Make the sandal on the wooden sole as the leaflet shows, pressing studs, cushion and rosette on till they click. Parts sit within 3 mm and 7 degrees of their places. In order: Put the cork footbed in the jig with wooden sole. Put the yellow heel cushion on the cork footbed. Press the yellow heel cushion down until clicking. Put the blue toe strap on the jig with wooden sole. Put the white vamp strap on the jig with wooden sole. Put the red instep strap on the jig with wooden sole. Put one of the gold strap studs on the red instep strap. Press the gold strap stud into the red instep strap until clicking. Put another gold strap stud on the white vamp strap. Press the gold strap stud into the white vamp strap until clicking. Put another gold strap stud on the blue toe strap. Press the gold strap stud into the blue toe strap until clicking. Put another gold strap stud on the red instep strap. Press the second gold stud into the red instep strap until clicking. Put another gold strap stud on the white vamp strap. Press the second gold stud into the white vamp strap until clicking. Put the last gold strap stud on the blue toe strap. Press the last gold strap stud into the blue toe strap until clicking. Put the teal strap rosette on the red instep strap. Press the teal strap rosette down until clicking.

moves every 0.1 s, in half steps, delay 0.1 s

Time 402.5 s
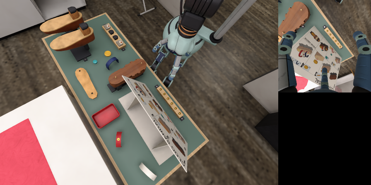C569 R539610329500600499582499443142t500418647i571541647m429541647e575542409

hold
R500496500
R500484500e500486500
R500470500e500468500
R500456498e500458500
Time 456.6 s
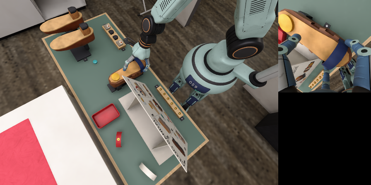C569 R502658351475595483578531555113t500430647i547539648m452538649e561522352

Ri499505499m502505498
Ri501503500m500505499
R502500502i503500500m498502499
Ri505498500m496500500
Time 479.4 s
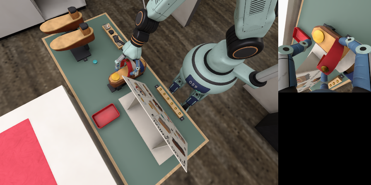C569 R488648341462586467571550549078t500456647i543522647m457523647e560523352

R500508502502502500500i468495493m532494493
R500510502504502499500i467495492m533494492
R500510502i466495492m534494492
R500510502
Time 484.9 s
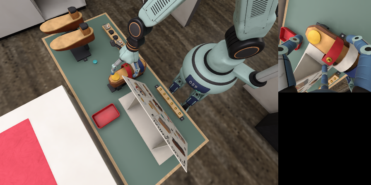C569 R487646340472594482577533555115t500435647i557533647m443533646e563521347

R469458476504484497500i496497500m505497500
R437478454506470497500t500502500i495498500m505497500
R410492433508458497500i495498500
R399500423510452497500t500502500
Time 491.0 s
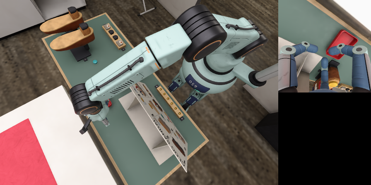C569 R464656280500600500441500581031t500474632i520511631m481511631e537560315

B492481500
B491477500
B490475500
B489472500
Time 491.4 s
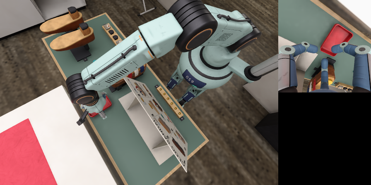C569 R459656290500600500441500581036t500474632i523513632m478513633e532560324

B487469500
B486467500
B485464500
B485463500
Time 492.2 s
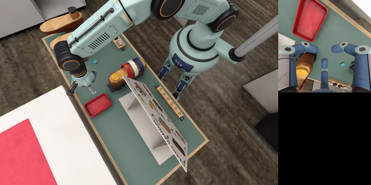C569 R444656319500600500441500581036t500474632i523513632m478513633e517560354

B486465500
B487467500
B488469500
B489472500
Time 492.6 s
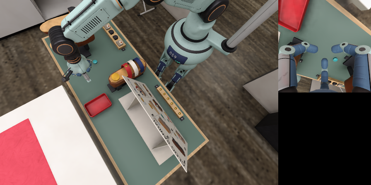C569 R436656333500600500441500581036t500474632i523513632m478513633e509560368

B489474500
B491478500
B493482500
B494486500
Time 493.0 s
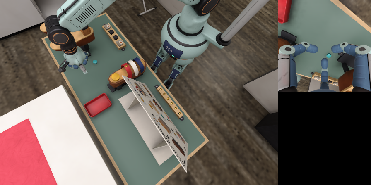C569 R431656343500600500441500581036t500474632i523513632m478513633e504560377

B496490500
B498494500
hold
hold
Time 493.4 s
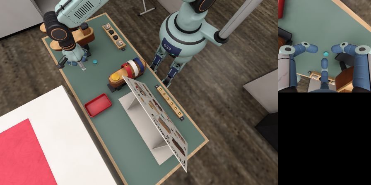C569 R430656346500600500441500581036t500474632i523513632m478513633e503560380

hold
hold
hold
R520480497509494505500
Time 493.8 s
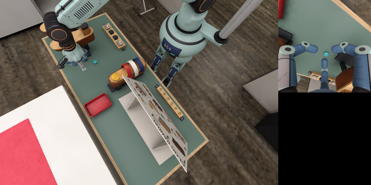C569 R430656346500600500441500581036t500474632i523513632m478513633e503560380

R543458490517488510500
R567438485528482514500
R583428485535478518500
R587420484535474520500
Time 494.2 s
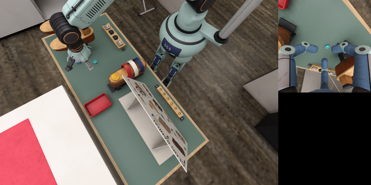C569 R443644343489598518433479571036t500474632i523513632m478513633e516545375

R589416484533472520500
R589418484529470520500
R589420486527466519500
R589420486524462517500
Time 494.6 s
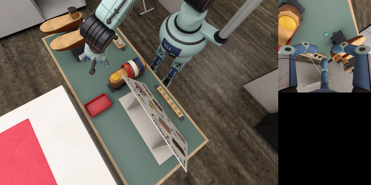C569 R462626340468589533424455547036t500474632i523513632m478513633e536528374

R589426486520460517500
R587450488516458516500
R583480489512456515500
R579520489510454511500
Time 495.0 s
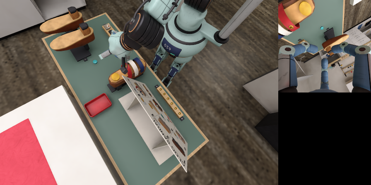C569 R480615338446579529421440514036t500474632i523513632m478513633e554517381

R575554490509454505500
R573576488506452501500
R573588488504448499500
R573592490503448496500
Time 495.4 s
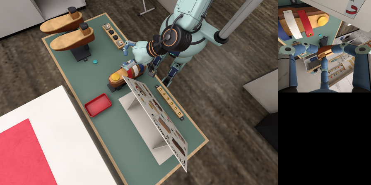C569 R497630335436576511424438482036t500474632i523513632m478513633e559516380

R574594492503448492500
R571594491504448487500
R571590489506448483500
R571590491508448481500
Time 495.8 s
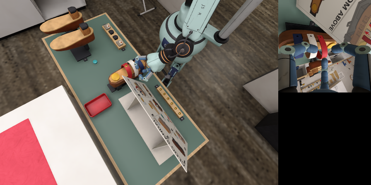C569 R513650332442581489432445451036t500474632i523513632m478513633e560520373

R569592491507448479500
R563588490507452479500
R555582489510458481500
R535566491506474487500
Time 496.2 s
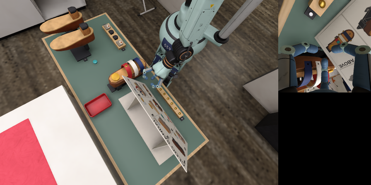C569 R528670330461589478447458426036t500474632i523513632m478513633e556528361

R515550494501488494500
R504526497
R500508498500498498500
hold
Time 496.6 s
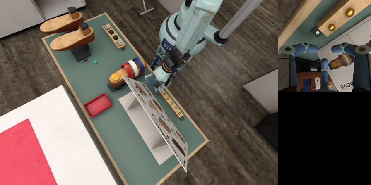C569 R530677329465591477450461423036t500474632i523513632m478513633e554533356

hold
hold
hold
R487502492
R474506483
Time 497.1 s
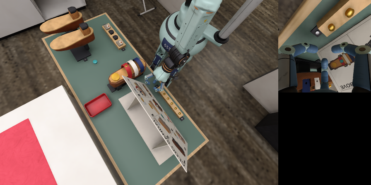C569 R529677329465591476450461423036t500474632i523513632m478513633e553534356

R467506482
R467504482
R467502480m499501500
R467502480
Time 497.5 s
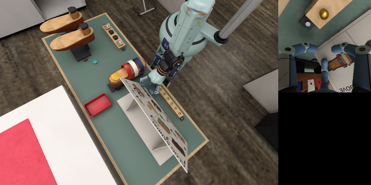C569 R522678325465591477450461423036t500474632i523513632m478512633e549535356

R469502480
R469500480
R469500480
R469500480
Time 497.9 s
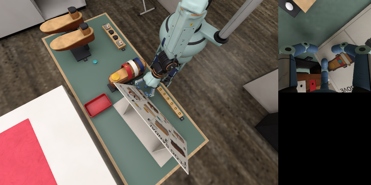C569 R515678320465591477450461423036t500474633i523513632m478512632e546537356

R469500478
R469500478m499502501
R469502478
R471500476
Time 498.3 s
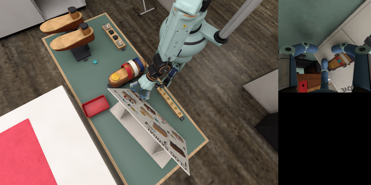C569 R508678316465591476450461423037t500474632i523513632m477513633e543539356

R473500475
R479498481
R504490499500502500500m500501500
R533480520500506500500t500505500i496498500m504498500
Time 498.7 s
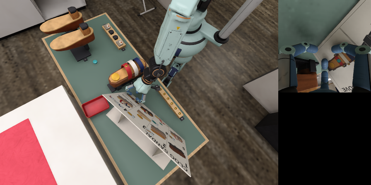C569 R505677312465591477450461423037t500474632i523513632m477514633e542539356

R558476527504520497500m504497500
R572480527507534493500i496498500m504497500
R574484522508540487500t500503500i496497500m504497500
R567488519510542481500t500503500m504498500
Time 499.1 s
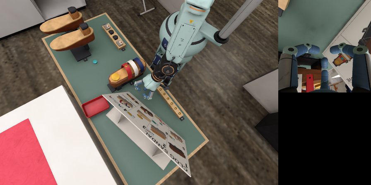C569 R519672318466593487432466434027t500479633i518511632m482511633e552533358

R563490518509542479500t500501500i500499500m501500500
R565490518507540475500t500504497i493496496m508496495
R573492521503542465500t500500499i498499500m502499499
R574494522500544458500t500506497i491495495m509494495
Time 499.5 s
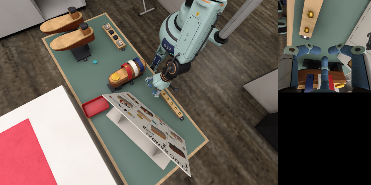C569 R535670322483599500410484458017t500482631i514508631m487508630e556530359

R554506515498532466500t500499502i502501502m497501502
R529524506497518480500t500499502i503502502
R510524503499508490500
hold
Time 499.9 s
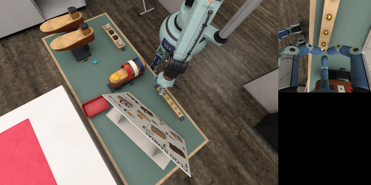C569 R543673324500600500404500474019t500482632i515508632m485509632e554531359

R500502502
hold
hold
R502514498
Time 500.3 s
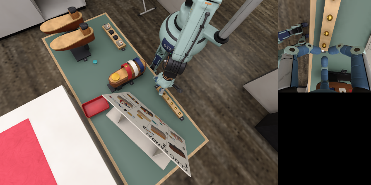C569 R543673324500600500403500474020t500482633i516509632m484509632e554531359

R506532497
R506536499
R504528499
R502516500
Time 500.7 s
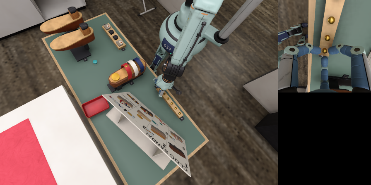C569 R544680324500600500403500474020t500482633i516509632m484509632e553536354

R500506500
hold
Rt500503500i498499500m502499500
Rt500506500i496498500m504498500
hold
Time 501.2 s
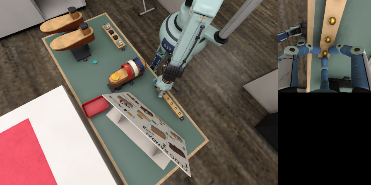C569 R544681324500600500403500474018t500483633i515509632m485509632e553536354

Rt500505500i496498500m504498500
Rt500504500i496497500m504498500
Rt500502500i496497500m502499500
Rt500501499i497498498m502498498
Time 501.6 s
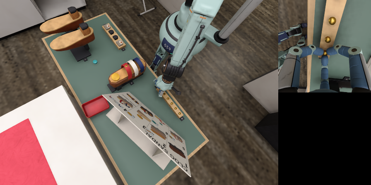C569 R544681324500600500403500474009t500489633i511506633m489507633e553536354

R500502500t500503496i494497495m506496495
Rt500505495i492496493m508495493
Rt500504497i495497496m506497496
hold
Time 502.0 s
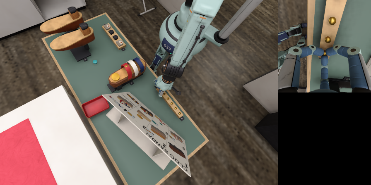C569 R544681324500600500403500474008t500489632i510506632m489506632e553536354

hold
R500494500
R500488500
R500482500
